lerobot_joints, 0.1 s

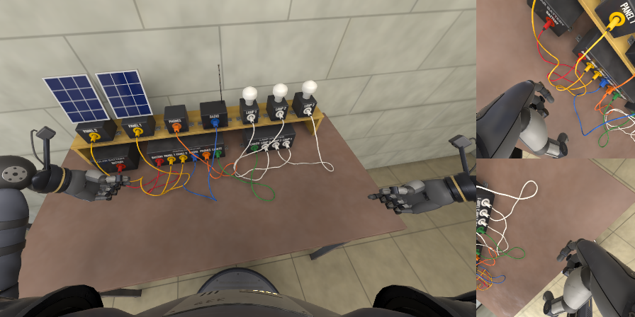R joints -28 57 35 108 102 -92 84, 348 -373 202, 0 97 -25, 24 -24 -94, 39, tips 15 10 116, 15 84 117, 6 44 74, -10 41 66, -21 39 59. L joints -10 40 27 122 74 -98 99, 397 322 188, 18 -89 -41, -28 -45 85, 40, tips 15 -9 116, 15 -85 116, 6 -44 75, -10 -40 66, -22 -39 60. Torso joints 772. Base. Head 0 53. Camera 125 0 656, 61 0 -80, 0 -100 0
{"right_j1.pos": -27.9, "right_j2.pos": 56.6, "right_j3.pos": 35.4, "right_j4.pos": 108.4, "right_j5.pos": 102.1, "right_j6.pos": -92.2, "right_j7.pos": 84.4, "right_grip.pos": 41, "right_thumb_x.pos": 14.9, "right_thumb_y.pos": 9.7, "right_thumb_z.pos": 115.6, "right_index_x.pos": 15.4, "right_index_y.pos": 83.9, "right_index_z.pos": 116.7, "right_middle_x.pos": 6.3, "right_middle_y.pos": 44.0, "right_middle_z.pos": 74.4, "right_ring_x.pos": -9.9, "right_ring_y.pos": 40.6, "right_ring_z.pos": 65.5, "right_little_x.pos": -21.4, "right_little_y.pos": 39.0, "right_little_z.pos": 59.5, "left_j1.pos": -10.4, "left_j2.pos": 40.2, "left_j3.pos": 27.4, "left_j4.pos": 121.6, "left_j5.pos": 74.1, "left_j6.pos": -97.8, "left_j7.pos": 98.8, "left_grip.pos": 41, "left_thumb_x.pos": 14.5, "left_thumb_y.pos": -9.4, "left_thumb_z.pos": 115.9, "left_index_x.pos": 15.1, "left_index_y.pos": -84.5, "left_index_z.pos": 116.4, "left_middle_x.pos": 6.5, "left_middle_y.pos": -43.8, "left_middle_z.pos": 74.6, "left_ring_x.pos": -10.0, "left_ring_y.pos": -40.5, "left_ring_z.pos": 66.0, "left_little_x.pos": -21.6, "left_little_y.pos": -38.8, "left_little_z.pos": 59.8, "t1.pos": 772.3, "forward.pos": 0.0, "left.pos": 0.0, "turn_left.pos": 0.0, "pan.pos": 0.0, "tilt.pos": 52.7}

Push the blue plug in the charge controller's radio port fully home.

{"right_j1.pos": -27.8, "right_j2.pos": 56.6, "right_j3.pos": 35.3, "right_j4.pos": 108.4, "right_j5.pos": 102.0, "right_j6.pos": -92.1, "right_j7.pos": 84.3, "right_grip.pos": 41, "right_thumb_x.pos": 14.8, "right_thumb_y.pos": 9.6, "right_thumb_z.pos": 115.6, "right_index_x.pos": 15.5, "right_index_y.pos": 83.9, "right_index_z.pos": 116.8, "right_middle_x.pos": 6.3, "right_middle_y.pos": 44.1, "right_middle_z.pos": 74.5, "right_ring_x.pos": -9.9, "right_ring_y.pos": 40.6, "right_ring_z.pos": 65.7, "right_little_x.pos": -20.8, "right_little_y.pos": 39.2, "right_little_z.pos": 59.2, "left_j1.pos": -17.0, "left_j2.pos": 46.5, "left_j3.pos": 32.5, "left_j4.pos": 113.7, "left_j5.pos": 88.2, "left_j6.pos": -97.9, "left_j7.pos": 90.9, "left_grip.pos": 42, "left_thumb_x.pos": 14.5, "left_thumb_y.pos": -9.3, "left_thumb_z.pos": 115.9, "left_index_x.pos": 14.4, "left_index_y.pos": -83.8, "left_index_z.pos": 116.5, "left_middle_x.pos": 6.5, "left_middle_y.pos": -43.8, "left_middle_z.pos": 74.7, "left_ring_x.pos": -10.0, "left_ring_y.pos": -40.5, "left_ring_z.pos": 66.1, "left_little_x.pos": -21.3, "left_little_y.pos": -38.8, "left_little_z.pos": 59.8, "t1.pos": 773.0, "forward.pos": 0.0, "left.pos": 0.0, "turn_left.pos": 0.0, "pan.pos": 0.0, "tilt.pos": 52.7}
